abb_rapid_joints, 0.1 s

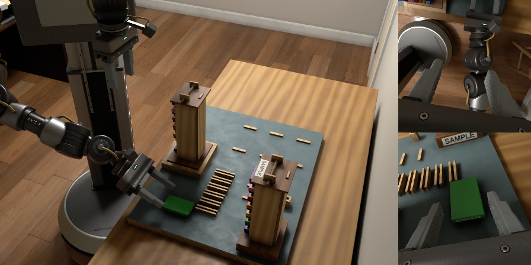R joints 54 -2 -89 65 -8 -17 -119, 590 210 886, 45 76 -47, 86 -51 0, 60. L joints 129 17 -112 107 -70 32 53, 482 131 1201, 1 0 -100, 82 -58 0, 57. Torso joints 815. Base. Camera 1374 189 1756, -76 11 -64, 15 99 0
T_ROB_R: MoveAbsJ [54.1,-1.7,-89.1,64.6,-7.6,-16.5,-119.0], vmax, fine, tool0;
T_ROB_R: g_MoveTo 60.1;
T_ROB_L: MoveAbsJ [129.0,17.2,-111.7,107.2,-70.4,32.3,53.3], vmax, fine, tool0;
T_ROB_L: g_MoveTo 57.1;
Set_torso [815.0];
Set_base [0.0,0.0,0.0];

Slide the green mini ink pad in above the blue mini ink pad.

T_ROB_R: MoveAbsJ [54.0,-1.9,-89.2,64.3,-7.5,-16.5,-119.1], vmax, fine, tool0;
T_ROB_L: MoveAbsJ [129.1,17.2,-111.6,107.1,-70.5,32.6,53.2], vmax, fine, tool0;
